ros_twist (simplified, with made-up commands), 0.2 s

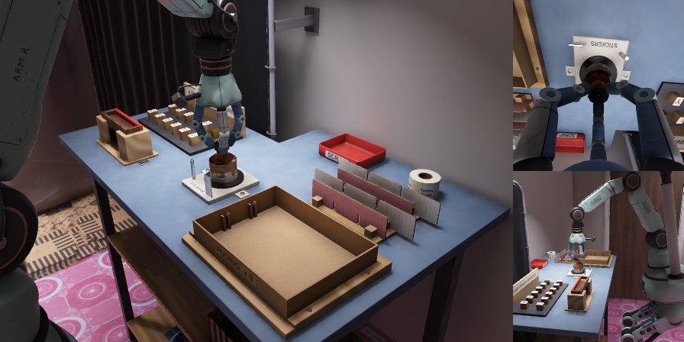R 423 173 96, 0 0 -100, 42 91 0, 26, tips 0 -21 146, 18 10 145, -18 10 145. Base. Camera -21 -557 481, 52 71 -47, 80 -60 -3

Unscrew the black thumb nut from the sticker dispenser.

twist: {linear: {x: 0.000, y: 0.000, z: 0.000}, angular: {x: 0.00, y: 0.01, z: 2.03}}
gripper: {position: 0.011}
thumb: {thumb_x: 0.000, thumb_y: 0.000, thumb_z: 0.000}
index: {index_x: 0.000, index_y: 0.000, index_z: 0.000}
middle: {middle_x: 0.000, middle_y: 0.000, middle_z: 0.000}
cmd_vel: {linear: {x: 0.000, y: 0.000}, angular: {z: 0.00}}
